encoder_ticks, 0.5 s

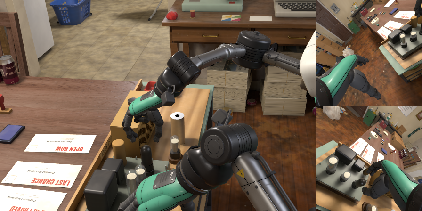R joints 121 28 -83 94 -113 86 -115, 623 -28 174, 1 0 -100, 100 2 1, 44, tips 15 17 124, 23 77 125, 6 76 125, -10 40 66, -22 39 60. L joints 115 81 -59 121 86 -93 38, 491 311 246, 0 0 -100, -100 0 0, 96, tips 15 12 123, 21 -106 124, 4 -106 125, -13 -107 122, -28 -104 102. Torso joints 98. Base. Camera 364 740 749, 23 -83 -51, -97 -23 -6
3420,2366,1105,3123,758,3024,740,44,15,17,124,23,77,125,6,76,125,-10,40,66,-22,39,60,3359,2969,1380,3420,3028,994,2482,96,15,12,123,21,-106,124,4,-106,125,-13,-107,122,-28,-104,102,98,0,0,2048

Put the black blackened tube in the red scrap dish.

3388,2377,1083,3151,725,2998,767,44,15,19,124,23,76,125,6,75,125,-10,40,66,-22,40,60,3359,2970,1381,3420,3028,994,2482,96,15,12,123,21,-106,124,4,-106,125,-13,-107,122,-28,-104,102,98,0,0,2048
